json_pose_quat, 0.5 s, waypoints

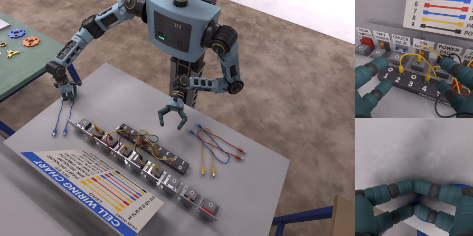R 488 -453 -6, 1 0 -100, 77 64 0, 0, tips 19 -4 111, 19 7 111, -19 7 111, -19 -7 111. L 427 204 183, 88 31 -35, 33 -94 0, 64, tips 19 40 123, 19 -40 123, -19 -40 124, -19 40 124. Base. Camera 807 419 930, -49 -24 -84, -52 85 6
{"right": {"position": [0.488, -0.453, -0.006], "rotation": [0.003, 0.426, 0.904, 0.001], "gripper": 0.000, "thumb": [0.019, -0.004, 0.111], "index": [0.019, 0.007, 0.111], "middle": [-0.019, 0.007, 0.111], "ring": [-0.019, -0.007, 0.111]}, "left": {"position": [0.427, 0.204, 0.183], "rotation": [0.096, -0.808, -0.140, -0.564], "gripper": 0.064, "thumb": [0.019, 0.040, 0.123], "index": [0.019, -0.040, 0.123], "middle": [-0.019, -0.040, 0.124], "ring": [-0.019, 0.040, 0.124]}, "base": [0.000, 0.000, 0.000]}

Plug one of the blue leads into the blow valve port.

{"right": {"position": [0.487, -0.453, -0.010], "rotation": [0.002, 0.427, 0.904, 0.001], "thumb": [0.019, 0.008, 0.098], "index": [0.019, -0.012, 0.093], "middle": [-0.019, -0.012, 0.093], "ring": [-0.019, 0.011, 0.093]}, "left": {"position": [0.428, 0.203, 0.183], "index": [0.019, -0.040, 0.124], "middle": [-0.019, -0.040, 0.123], "ring": [-0.019, 0.040, 0.123]}}
